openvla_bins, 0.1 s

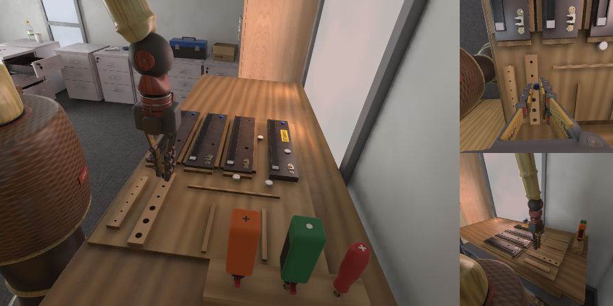R -168 43 627, -6 83 55, 99 11 -6, 13. Base. Camera 487, 6 -83 -55

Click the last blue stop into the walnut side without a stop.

138 119 142 128 128 128 14 128 128 128
